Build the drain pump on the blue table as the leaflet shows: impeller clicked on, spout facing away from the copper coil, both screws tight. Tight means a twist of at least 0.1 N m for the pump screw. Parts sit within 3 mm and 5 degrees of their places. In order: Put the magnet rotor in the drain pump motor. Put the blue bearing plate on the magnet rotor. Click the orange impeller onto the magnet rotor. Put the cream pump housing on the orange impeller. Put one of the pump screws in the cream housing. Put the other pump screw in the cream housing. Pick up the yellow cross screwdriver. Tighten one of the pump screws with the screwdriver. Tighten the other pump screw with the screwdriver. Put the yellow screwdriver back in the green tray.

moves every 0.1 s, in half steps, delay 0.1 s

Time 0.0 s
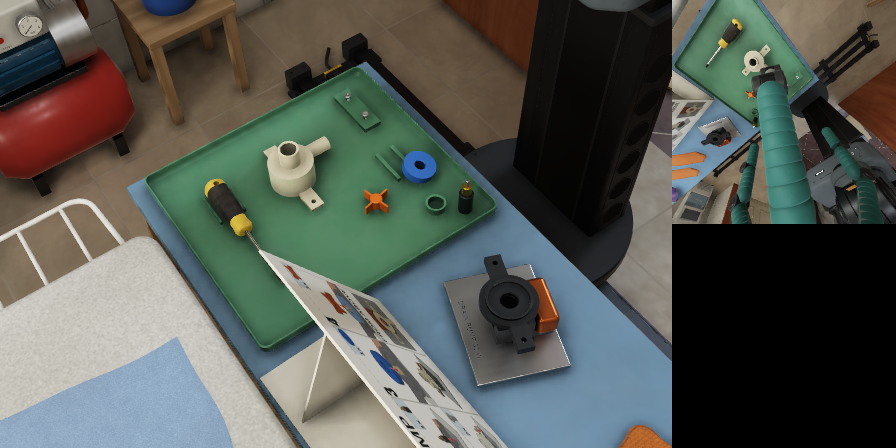C554 R488677476501600500444500583128e536594508

hold
B500505500
B500518500
B500532499
B500538499
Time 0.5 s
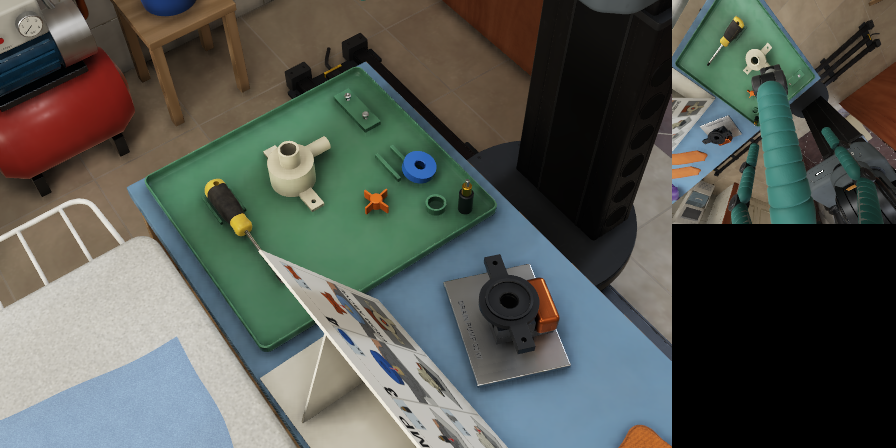C554 R489677474501600500444501583128e538594506

B500532500
B500516500
hold
hold
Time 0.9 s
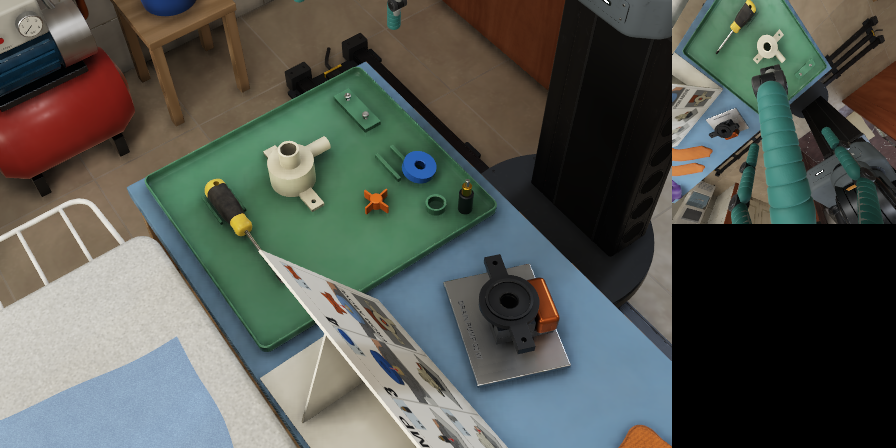C554 R498677462500600501444500583128e545594495

hold
hold
hold
hold
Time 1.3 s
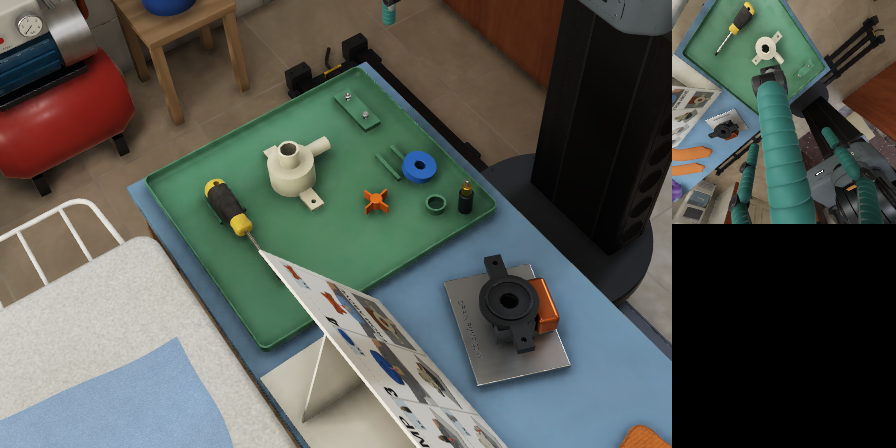C554 R497677463501600500444500583128e544594496

hold
hold
hold
R505504496500500500460
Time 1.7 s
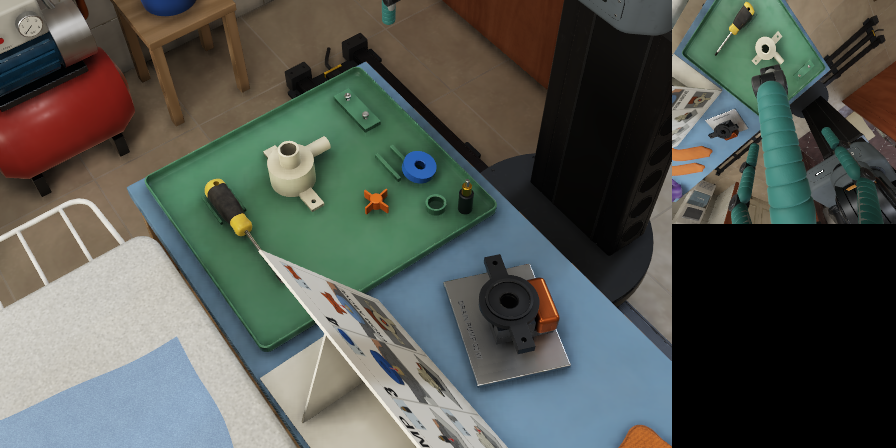C554 R497677463501600500444500583128e544594496

R514512492500500500460
R535526477500500500460
R557540462500500500460
R576554451500500500460
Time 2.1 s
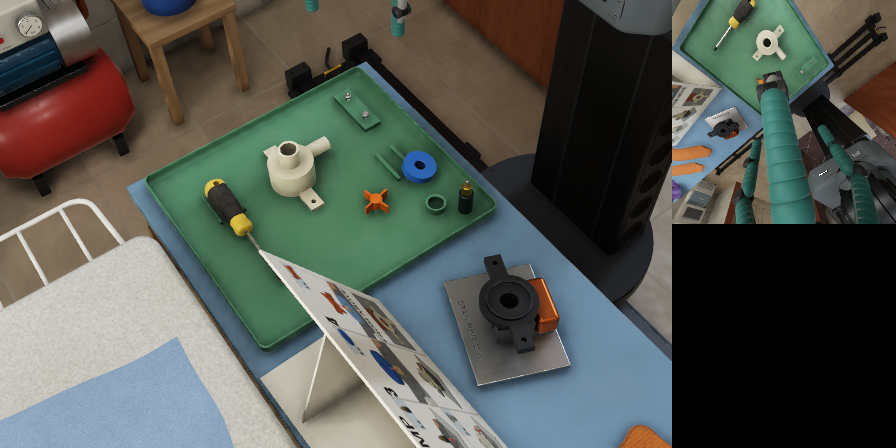C554 R502681460501600500445500583112e546594495

R587562444499500502460
R591566441499500502460
R588564442500500500460
R579558448498500499463
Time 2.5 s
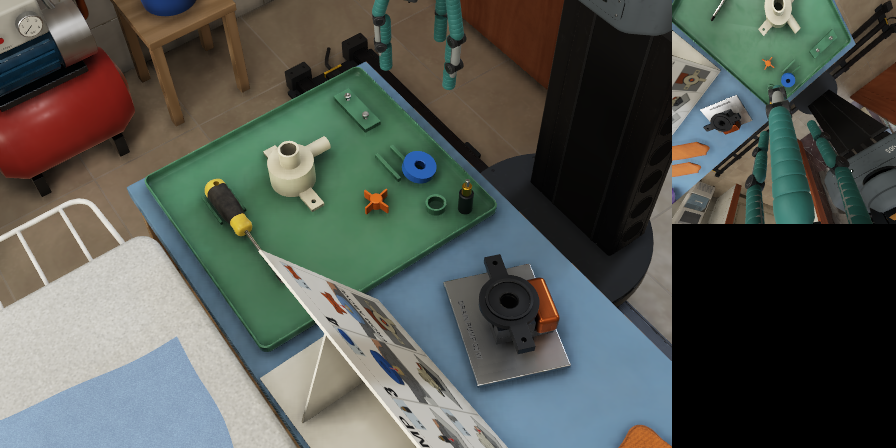C554 R520695448500600501445499583076e553594489

R567548457
R545532474
R523516486
hold
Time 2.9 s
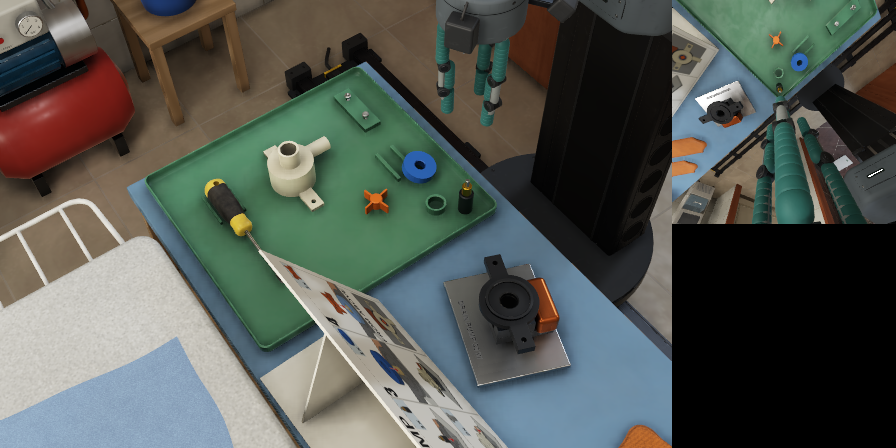C554 R532704441500600501445499583043e557595481

hold
hold
R500500500
hold
R500508500e501508498
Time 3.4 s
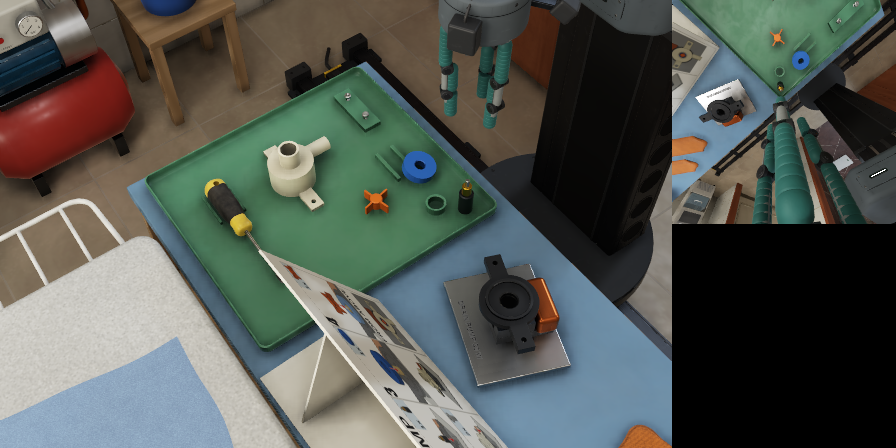C554 R533704440500600500445500583043e557595480

R500520500e501522498
R500534500e500536500
R500546500e499542497
R500554500e497544493
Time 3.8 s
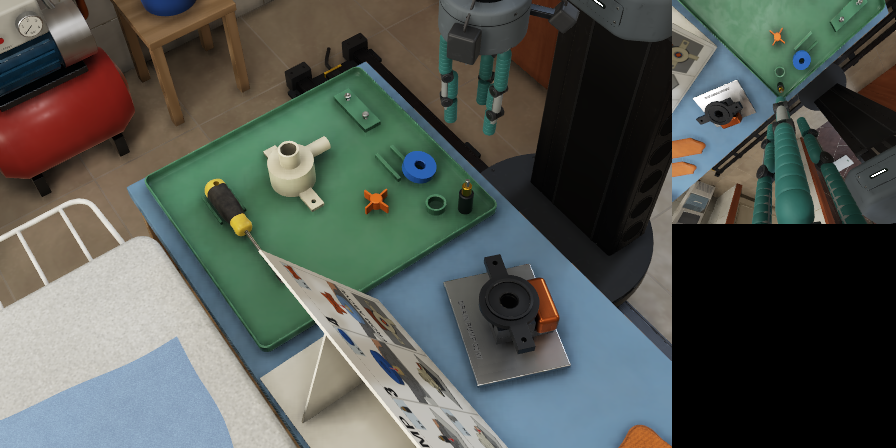C554 R533707440500600500445500583043e557599480

R500550500e497544493
R500544500e498542499
R500540500e500542500
R500538500e502542501
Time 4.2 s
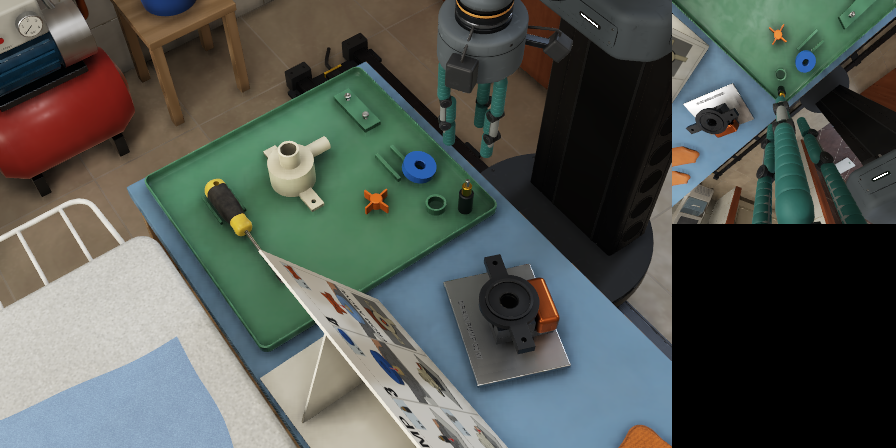C554 R533719440500600500445500583043e557608479

R500540500e500542500
R500542500e500542500
R500542500e500542500
R500540500e500542500
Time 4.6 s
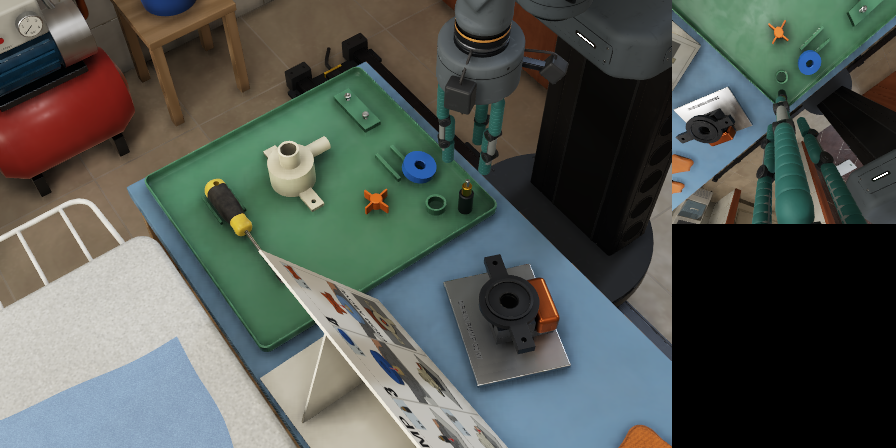C554 R533728440500600500445500583043e557617479

R500532500e501540506
R500520500e505534508
Re504516505
hold
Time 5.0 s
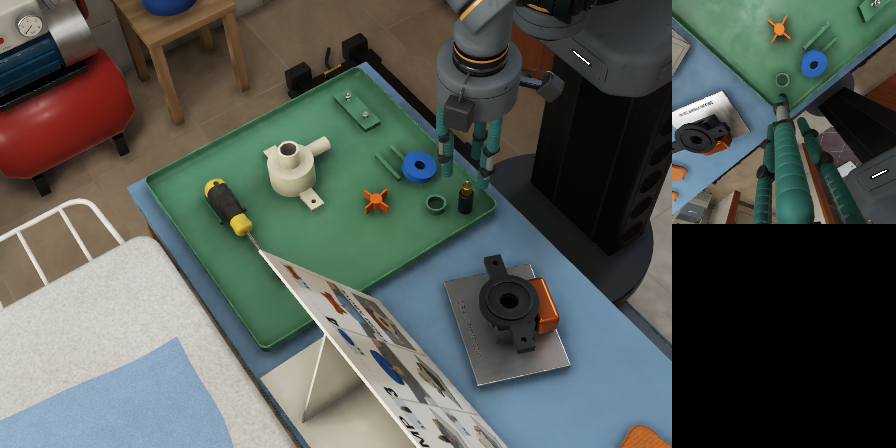C554 R533735440500600500445500583043e557625480

hold
hold
hold
R499508502500500500484
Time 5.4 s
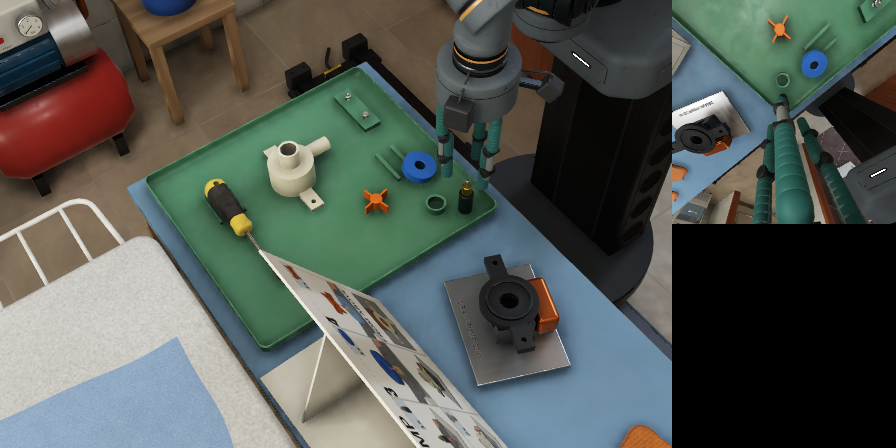C554 R533735440500600500445500583043e557626480

R501518503
R501532503
R501542503503500499500
R501542503
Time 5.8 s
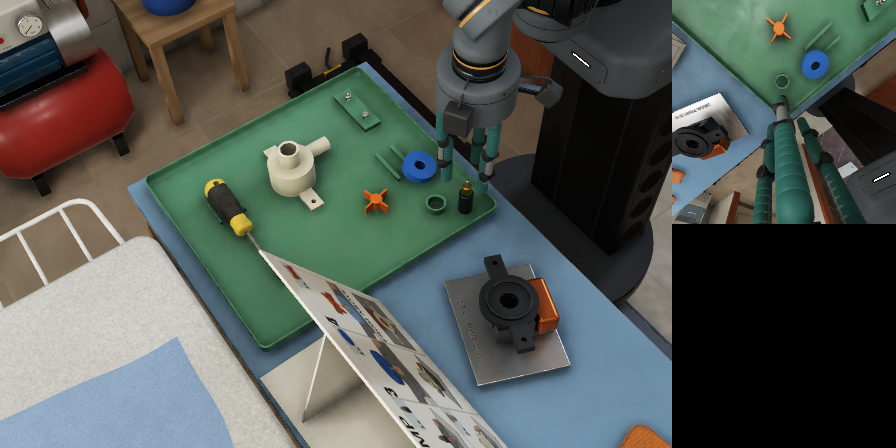C554 R533738441500600500445500583043e556626478

R502534501
R502520501
R500510500
hold
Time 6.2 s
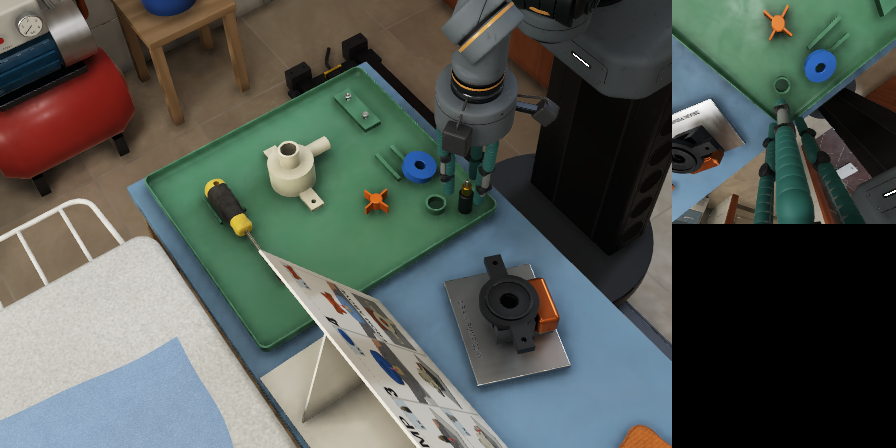C554 R533746441501600501445499583032e553627473

R500502500
hold
R500500500500500500472
hold
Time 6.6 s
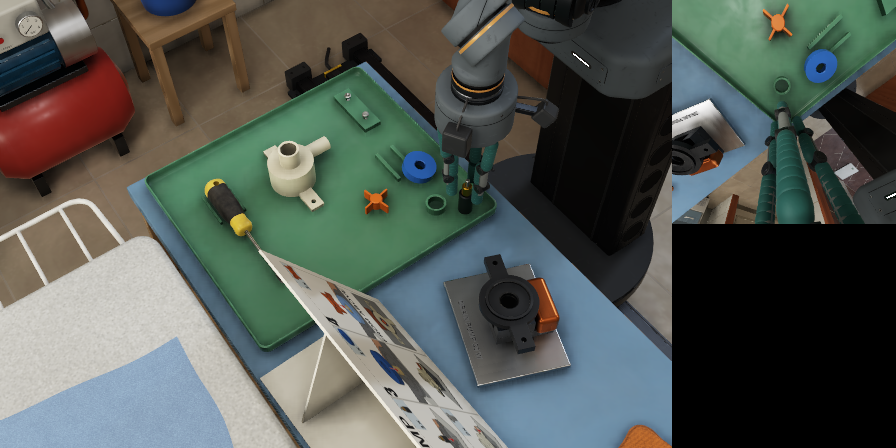C554 R533746441500600501445499583027e553628472

hold
hold
hold
hold
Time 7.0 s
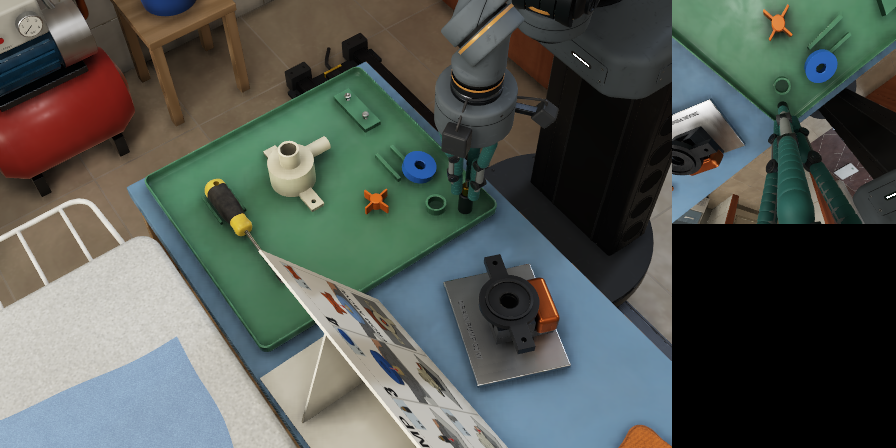C554 R533746441500600501445499583013e553628472

hold
hold
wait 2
R500494500
R500486500
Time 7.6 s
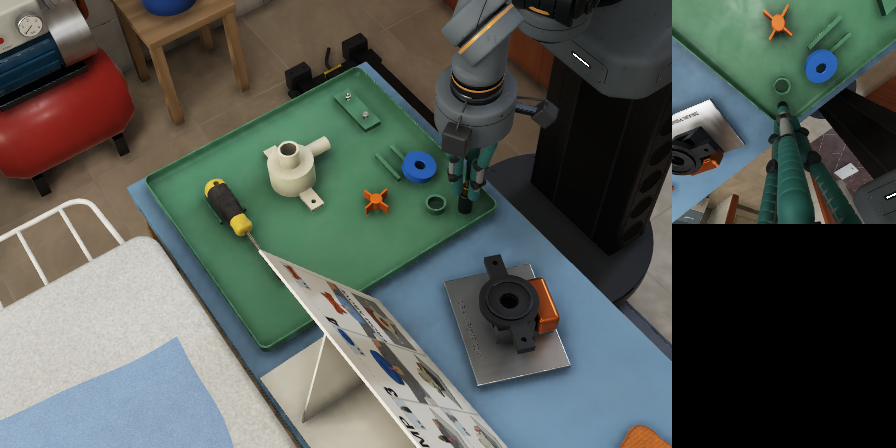C554 R533746441501600501445499583012e553628472

R500470496
R503454488
R508444460
R514442433
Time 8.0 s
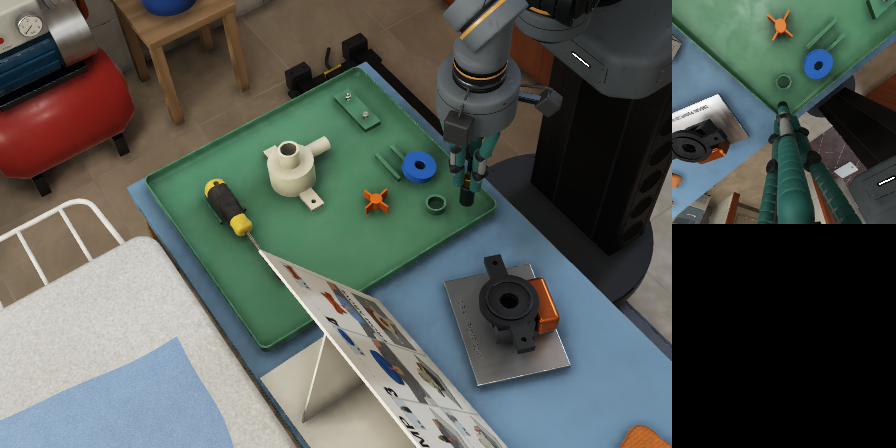C554 R533739439500600501445499583012e555626476

R519448406
R522456386
R522468377
R524476376
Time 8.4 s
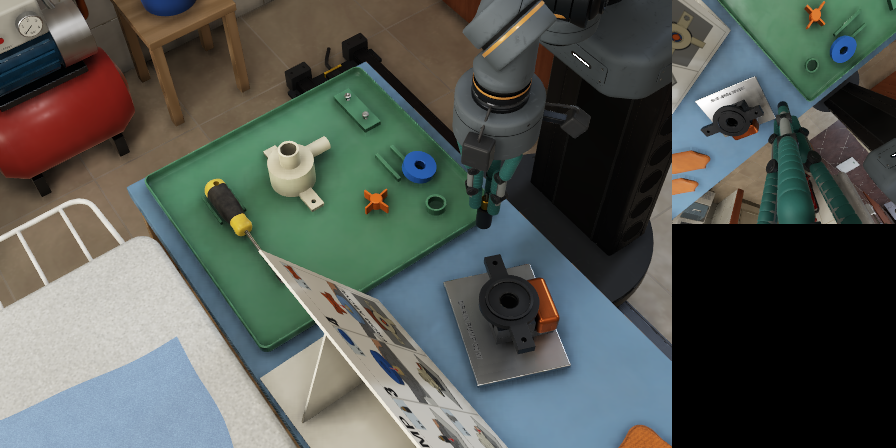C554 R536729422501600502445499583012e557628468

R523488384
R519496401
R514502433
R506502464
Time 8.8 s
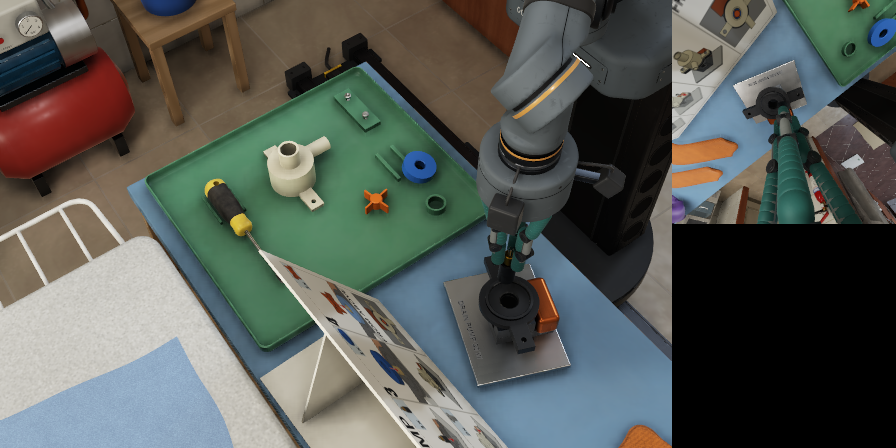C554 R541725396501600502445498583012e557636450

R502500485
R500500496
hold
hold
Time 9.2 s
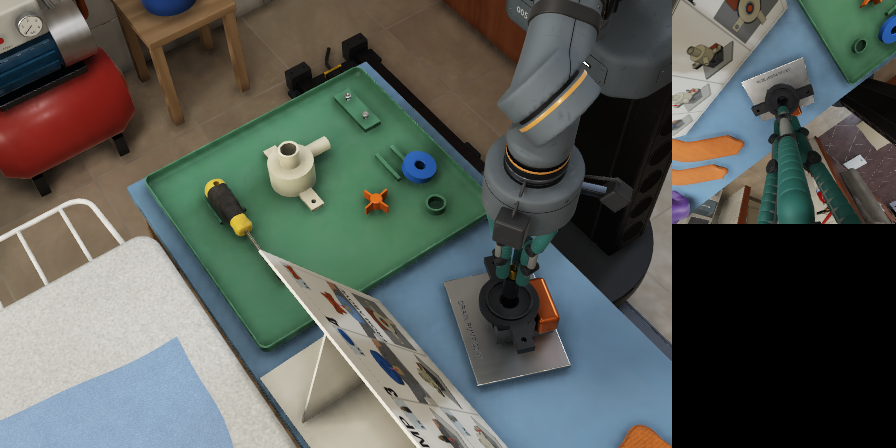C554 R542726393500600501445499583012e557638447

hold
R499504502
R499510502
R499516502
R500522500
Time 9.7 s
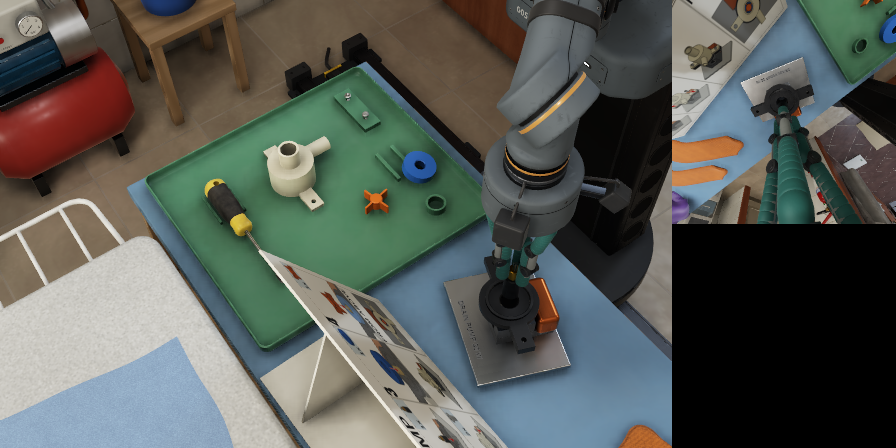C554 R542727393501600501445499583012e557638447

R502530501
R502536501
R500540500
R500540500498500499500
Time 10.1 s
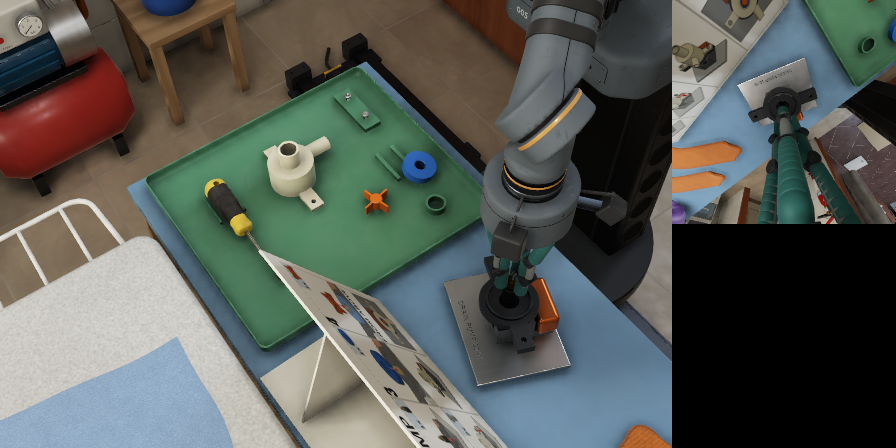C554 R542733393500600502445499583012e557639445

R500532500
R500522500
R500520500
R500522500
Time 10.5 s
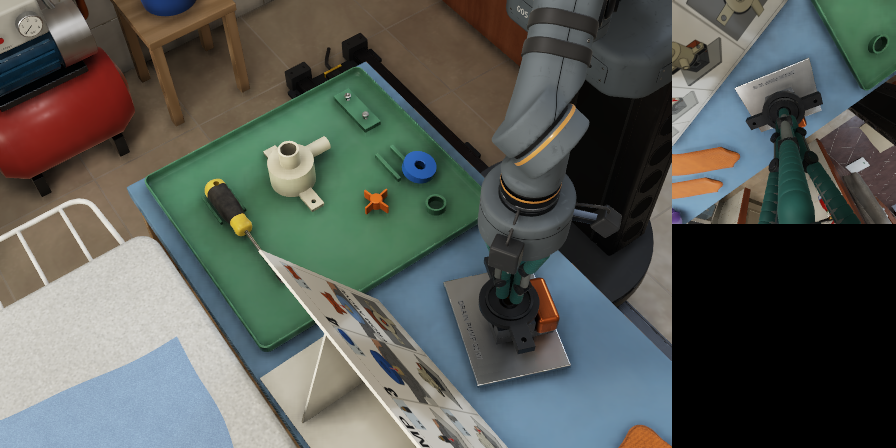C554 R542738393501600500445500583004e556640444

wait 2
R500520500
hold
R500516500
R500510500
R500506500
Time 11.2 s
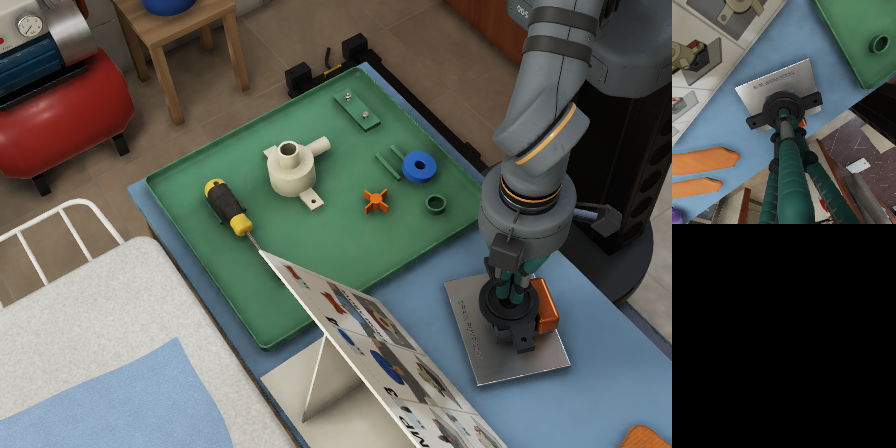C554 R542738393501600500445500583004e556640444

R500502500
hold
R500500500500500500520
hold
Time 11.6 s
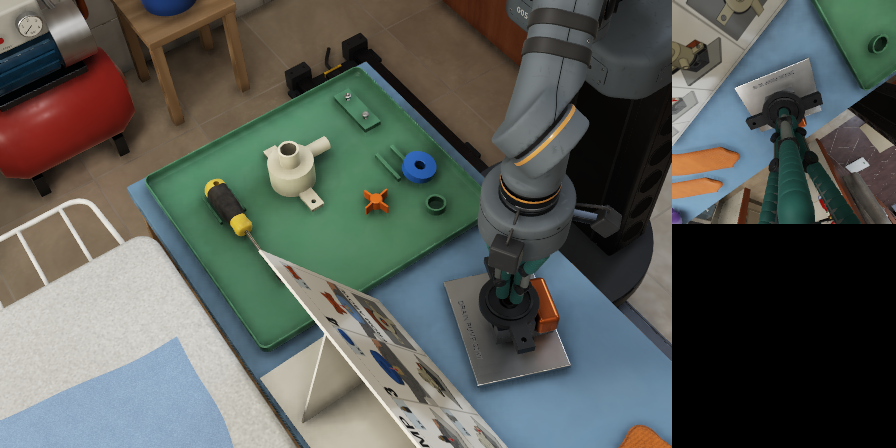C554 R542738393501600501445500583004e556640444

hold
R500502500
hold
hold
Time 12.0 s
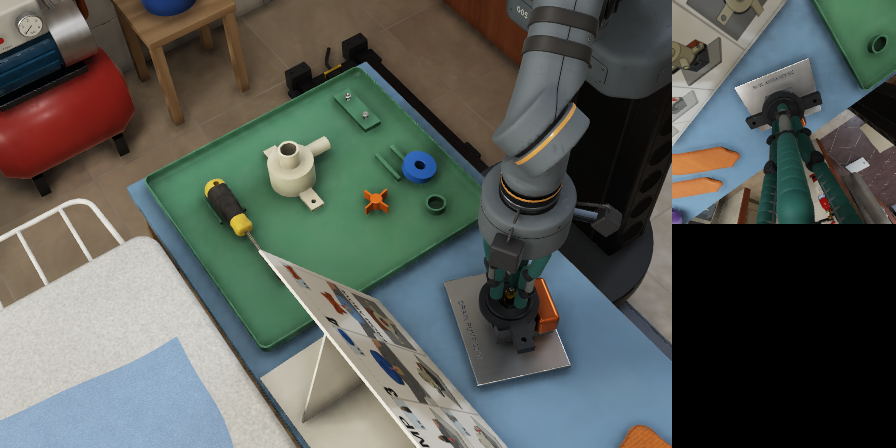C554 R542738393501600500445500583021e556640444

hold
R500494500
R500488500
R498476503
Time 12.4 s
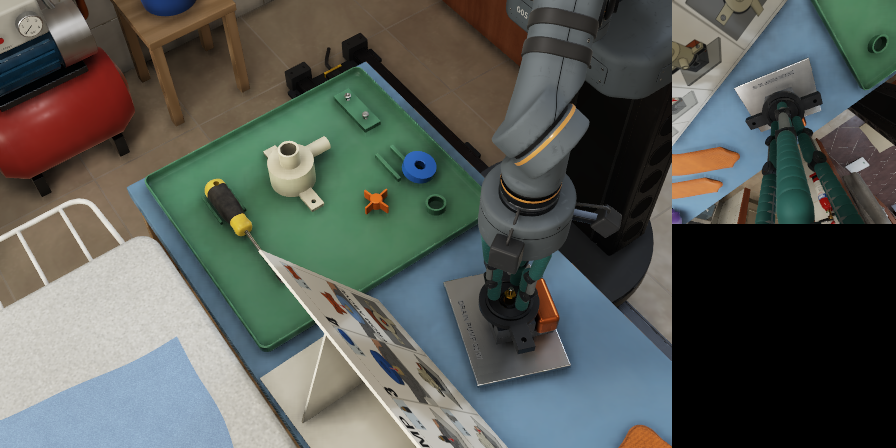C554 R542738393501600501445500583026e556640444

R496466514502498501540
R487466536502496501540
R479476560500496500540
R471494584501494498535
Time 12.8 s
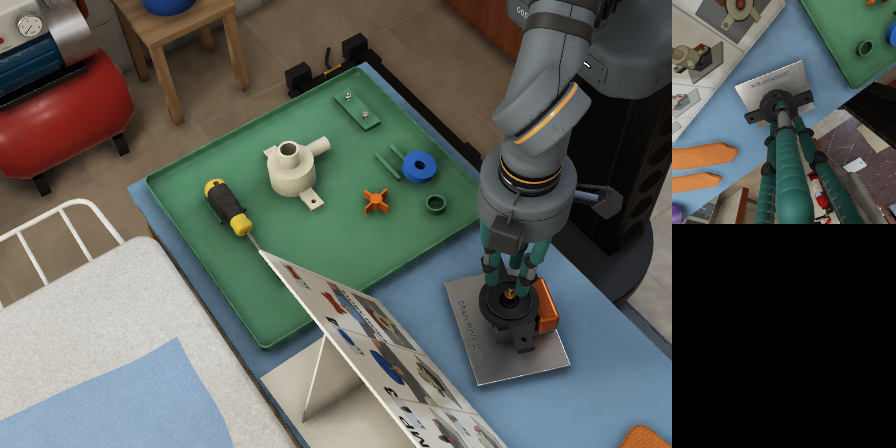C554 R541732395500600501444499583029e557636449

R465512601501492498500
R463526609503492499500
R463534612503492499500
R464538610503492499500
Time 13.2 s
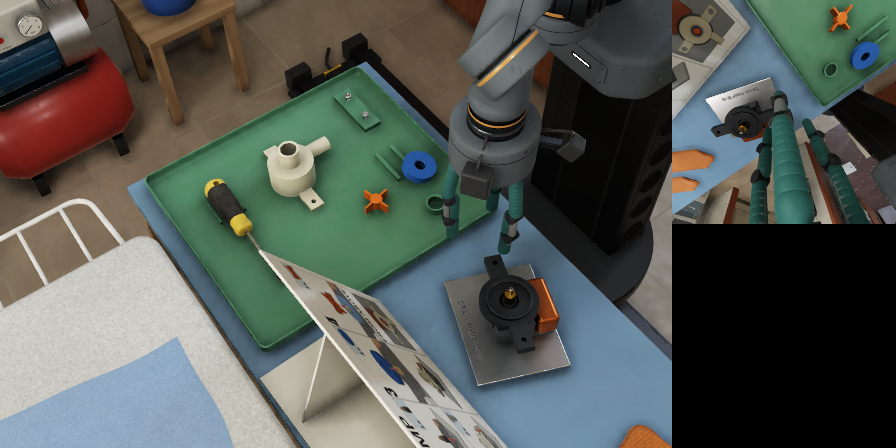C554 R534733417501600501439500579067e554630463

R463540609503490502500
R463540609505490510500
R464536603507492516500
R476522568507496516500
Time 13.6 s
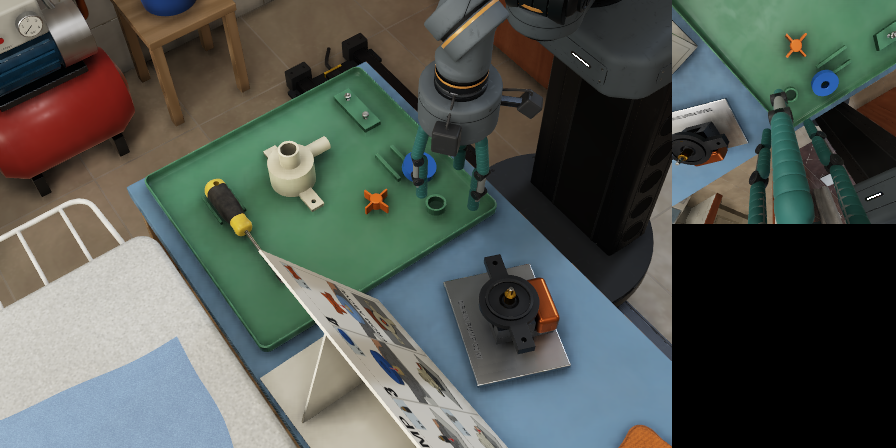C554 R527741438499600501434498575068e551627475

R486512534505498510500
R493506515505498508500
R493504512505500508500e515500491
R493504515502500508500e522500488
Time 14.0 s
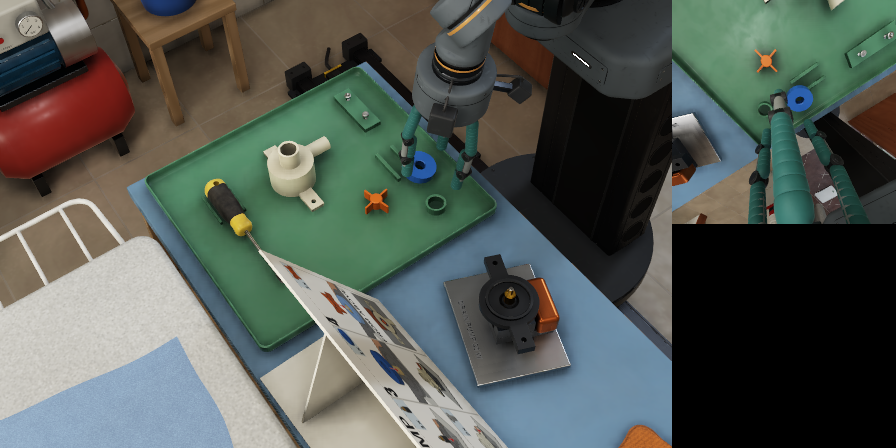C554 R522746451489599504432489573068e552627478

R495506516502498508500e524500489
R494506510503498507500e529502480
R494504510503500507500e536506473
R495504516504500509500e540506478
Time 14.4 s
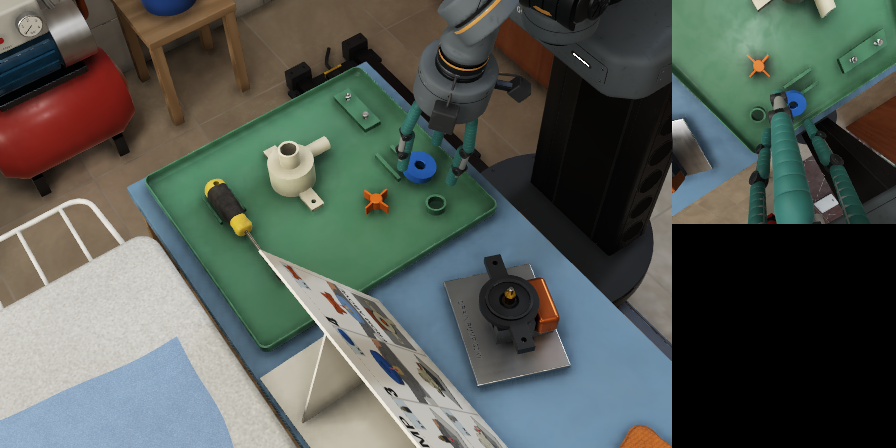C554 R520747454485599505432485572068e556627475

R495504523504498509500e531506489
R493504522504498509500
R495502511
hold
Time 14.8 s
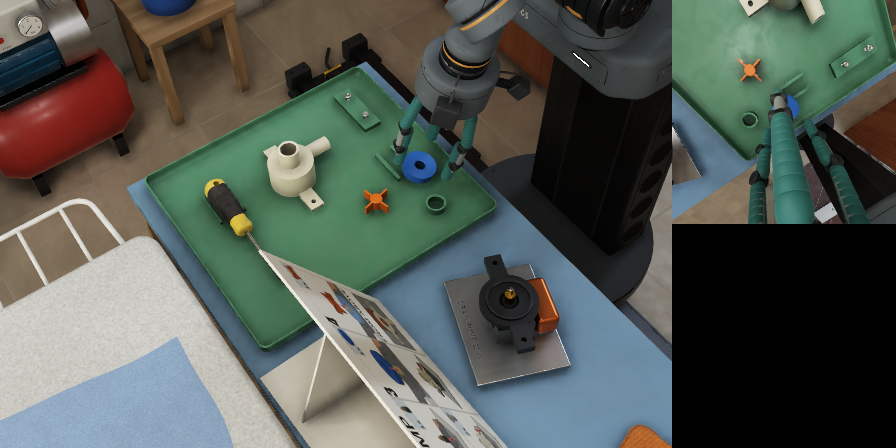C554 R519748458479598507433481571068e562628472

hold
hold
hold
R497506501502500501494
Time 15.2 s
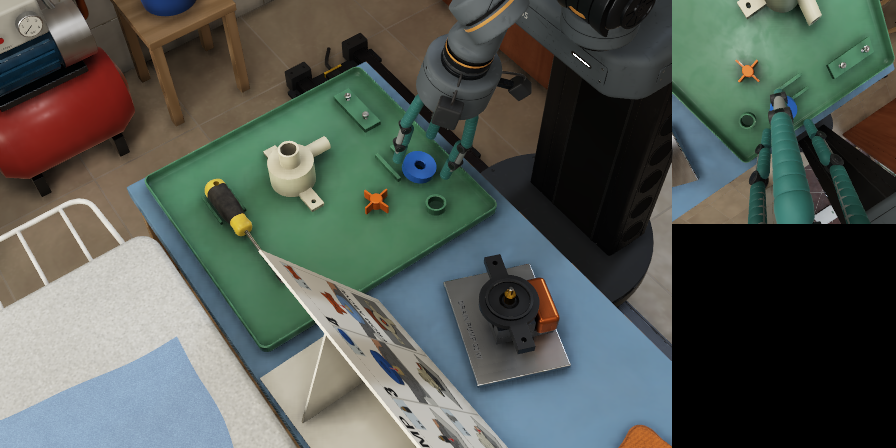C554 R519748458478597507433479571068e563628472

R494516501
R493524500501500503500
R493526500e493518481
R496520502e499516487
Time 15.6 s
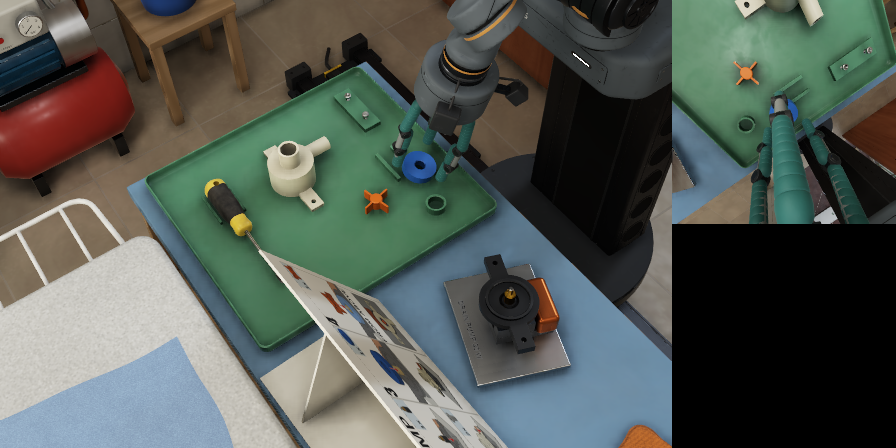C554 R518751458477597508433478571062e560629470

R499512502
hold
hold
R500500500
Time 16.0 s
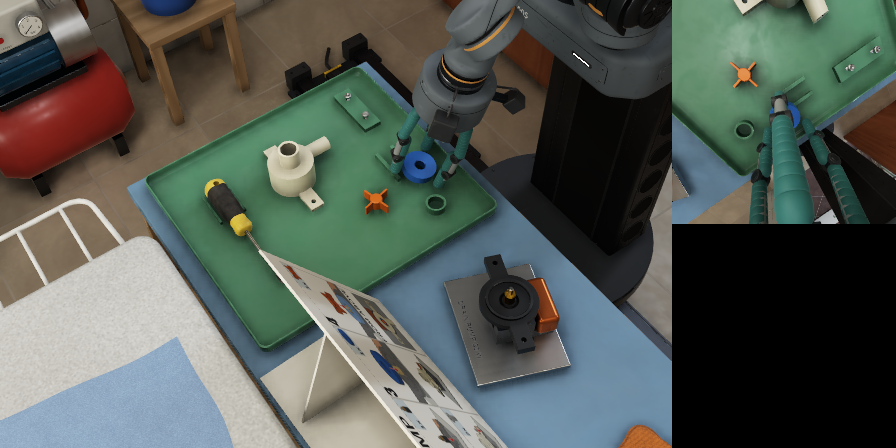C554 R517754459477597508433478571062e559632468

R500500500500500500476
hold
hold
hold
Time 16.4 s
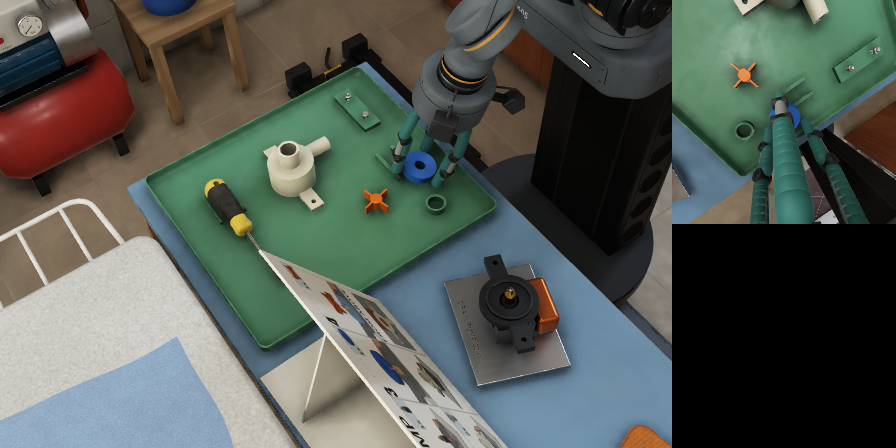C554 R517754459477597508433478571057e559632468

hold
hold
hold
hold
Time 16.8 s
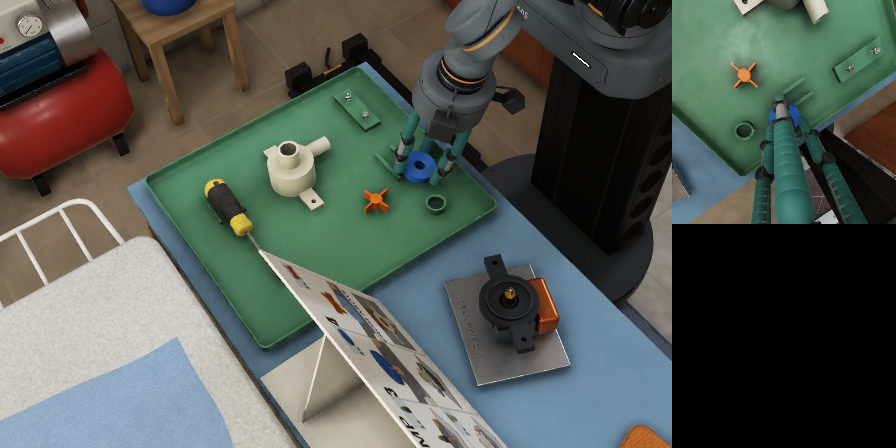C554 R517754459477597508433478571048e559632468

R500496500
R500488500
R501474498e520490513
R503460492499500494500e526486519
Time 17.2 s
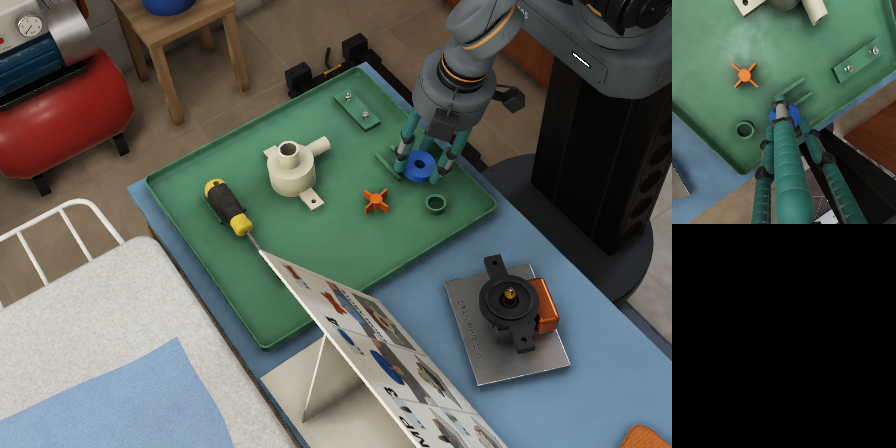C554 R517753458476597508433478571048e560631469

R511452471497500486500e519486514
R521454447493500477500e503492507
R530460418492500471500
R539468397489500472500
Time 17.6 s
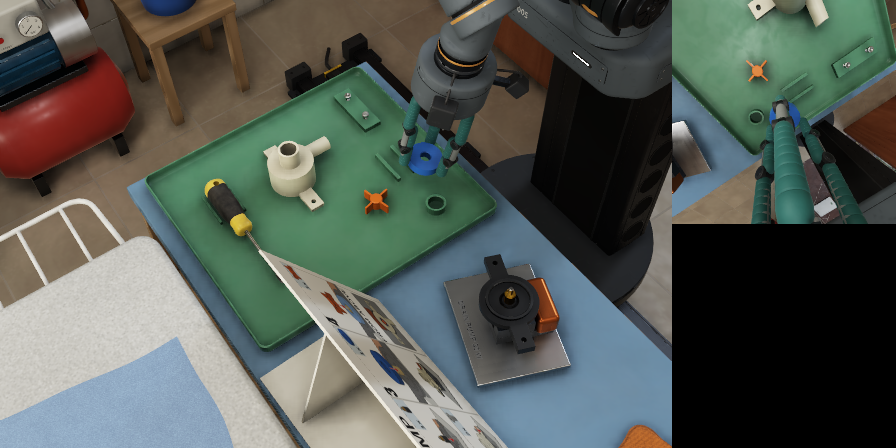C554 R520744453485599506432485572048e564628471

R542470387491500480500
R543472386495500490500
R543472386
R544472384497500498500
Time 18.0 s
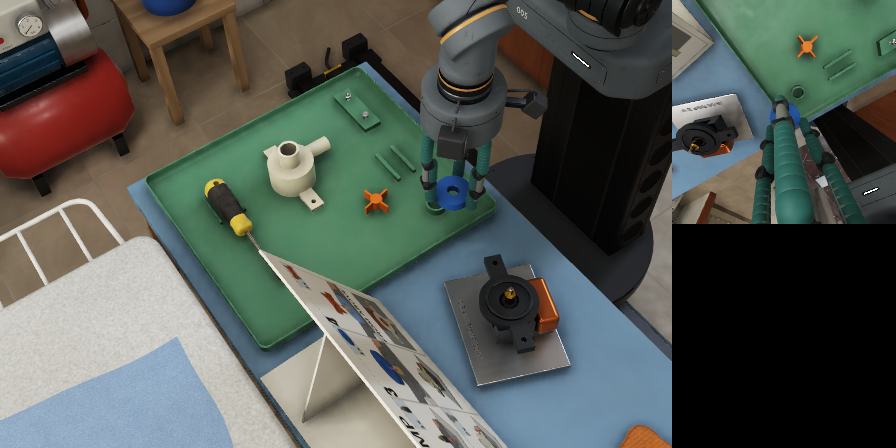C554 R528737430499600502431498572048e563630464

R542474384
R539480388
R535490402498500499500
R530496418
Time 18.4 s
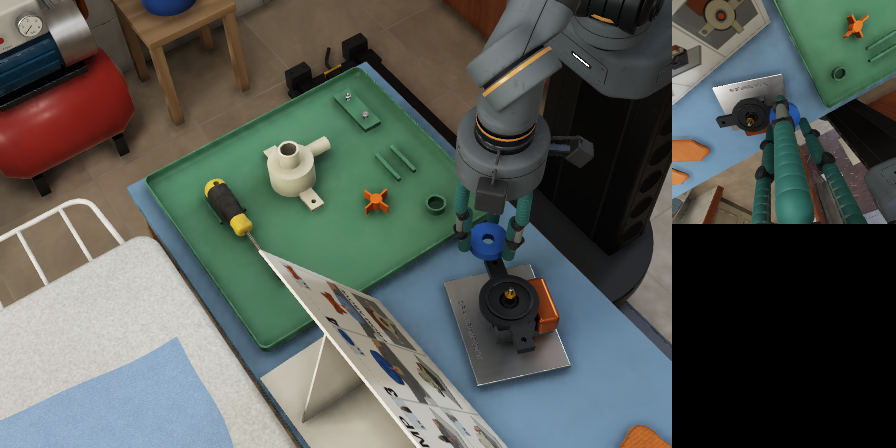C554 R537731406500600501430499572048e564635452

R518500445
R508502472
R502502489
hold
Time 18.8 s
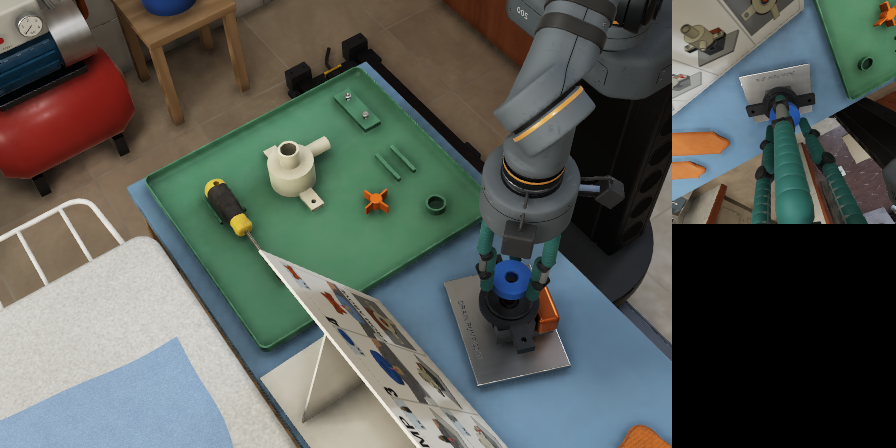C554 R542731394501600501430499572048e564640444

R500500500
hold
hold
R500504500
R500508500
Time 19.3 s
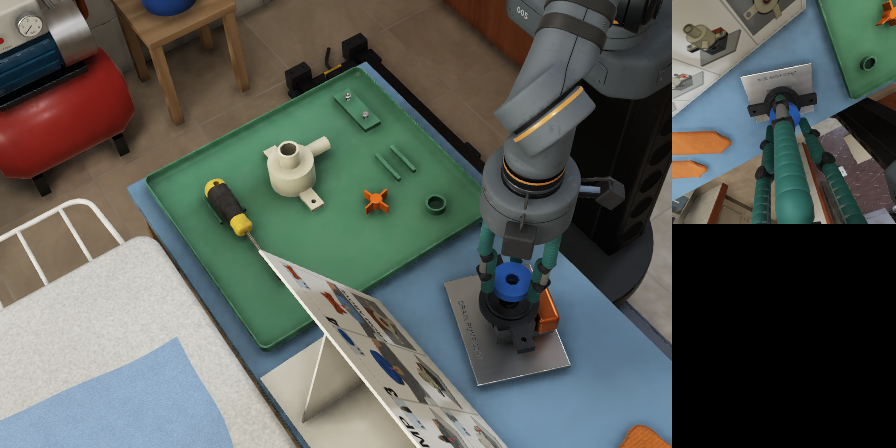C554 R542731393501600500430500572048e564640444

R500512500499500502500
R502518501
R502526501501500503500
R500532500
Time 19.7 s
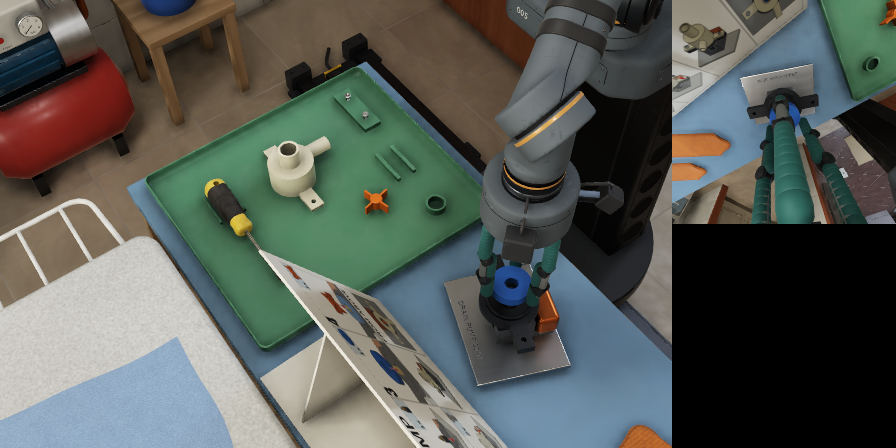C554 R542733393500600500430500572048e565640444

R500530500
R500522500
R500512500
R500506500
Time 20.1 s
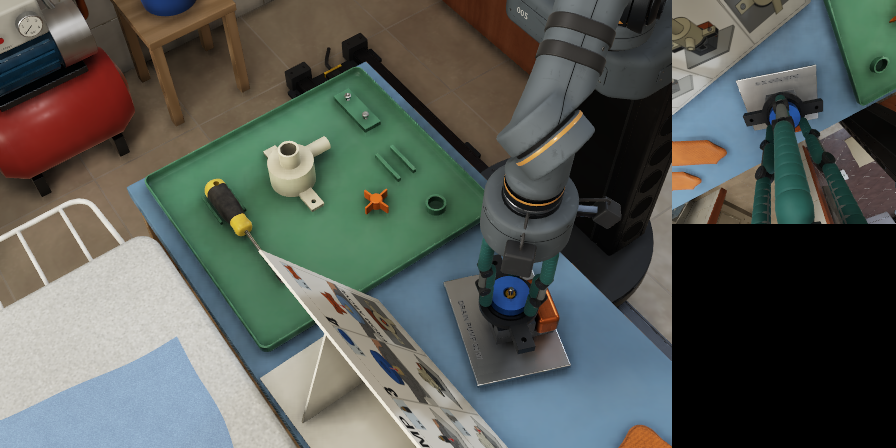C554 R542740393499600501431499572048e565642442

hold
R500502500
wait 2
R500502500500500500514
hold
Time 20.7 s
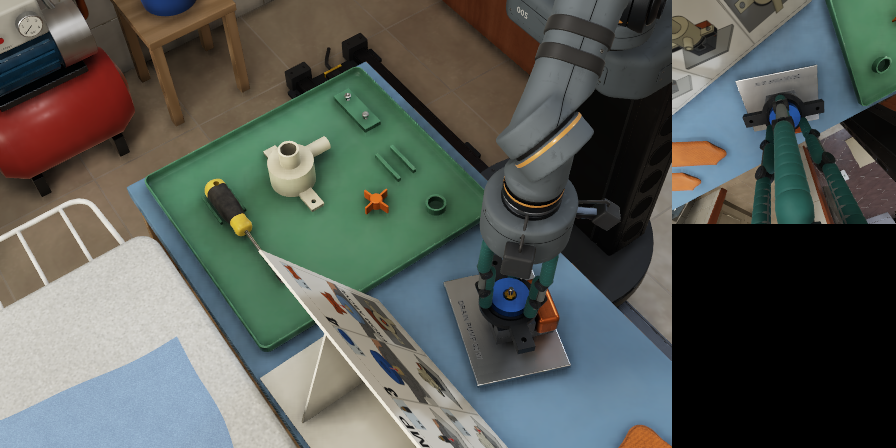C554 R542740393499600500431499572048e564642441

hold
hold
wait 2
R500498500
R500494500
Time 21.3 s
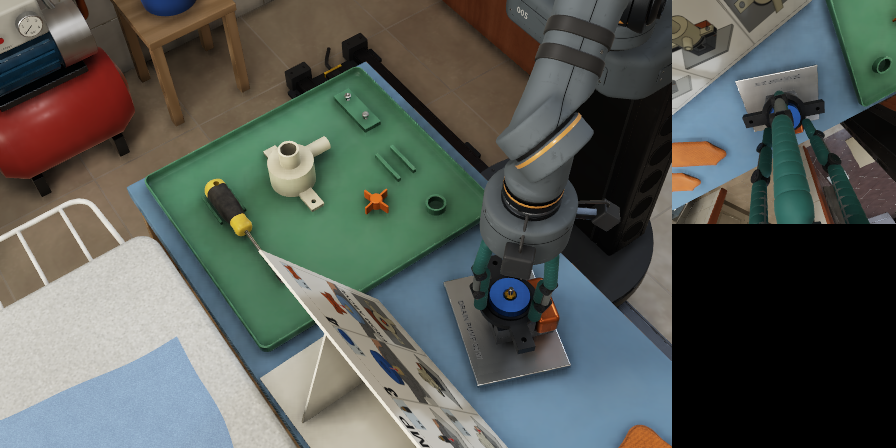C554 R542740393499600500431499572062e564642441

R499482502
R498466503
R490456513500502500500
R479458527500504500500
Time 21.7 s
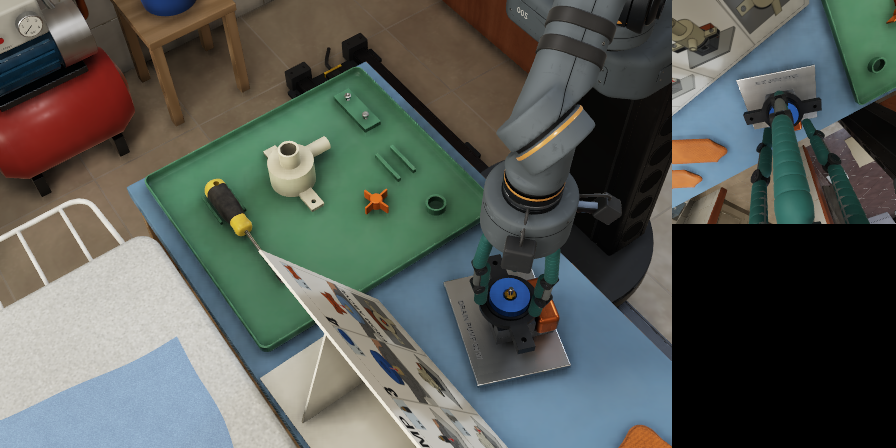C554 R542737394499600500431499572062e565641443

R460472548500506500493
R445494569501508498500e483482539
R434516584501510498500
R432532590501510498500
